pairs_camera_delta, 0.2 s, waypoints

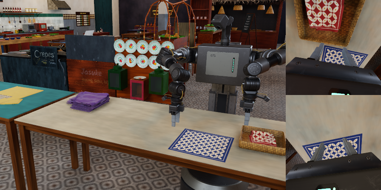R 192 161 1537, 0 96 29, 44 -26 86, 59. L 572 143 1440, -1 96 27, -43 24 -87, 60. Base. Camera 689, 0 -96 -29

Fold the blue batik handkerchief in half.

R: position x=+8 y=+15 z=-6 rotation rx=-0.1 ry=+0.0 rz=+0.0 | L: position x=-31 y=+17 z=-8 rotation rx=+1.1 ry=+0.4 rz=-0.4 grip=+2 | base forward=+0 left=+0 turn_left=+0.0
